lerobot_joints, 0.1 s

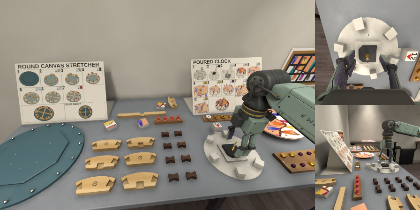R joints 99 107 -74 107 -69 99 98, 561 -299 929, 1 1 -100, 100 8 1, 66. Torso joints 569. Base. Camera 245 -2 1317, 83 -2 -55, -2 -100 0
{"j1.pos": 98.7, "j2.pos": 107.2, "j3.pos": -74.1, "j4.pos": 106.6, "j5.pos": -68.5, "j6.pos": 99.1, "j7.pos": 97.7, "grip.pos": 55, "t1.pos": 568.6, "forward.pos": 0.0, "left.pos": 0.0, "turn_left.pos": 0.0}

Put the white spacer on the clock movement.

{"j1.pos": 95.7, "j2.pos": 110.3, "j3.pos": -72.2, "j4.pos": 101.0, "j5.pos": -65.9, "j6.pos": 102.0, "j7.pos": 96.3, "grip.pos": 27, "t1.pos": 568.4, "forward.pos": 0.0, "left.pos": -0.1, "turn_left.pos": 0.0}
